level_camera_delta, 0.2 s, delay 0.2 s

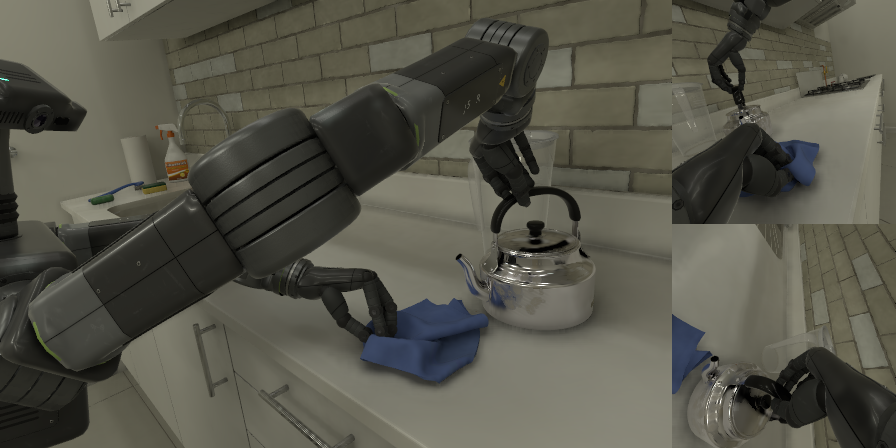R 231 177 625, 43 90 7, -15 0 99, 15, tips 16 30 124, 22 60 125, 5 61 125, -12 57 121, -27 57 109. L 21 330 541, 44 77 -47, -88 48 -4, 0, tips 14 -38 124, 22 -49 125, 3 -49 125, -12 -48 122, -27 -49 109. Camera 353, -4 29 96, 99 12 0

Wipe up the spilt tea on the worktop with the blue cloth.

R500499500500500500485t500520493i499490497m500493497r500497499l500500500 L544502530500500501500t509454470i495529484m503515491r500500500l500500500
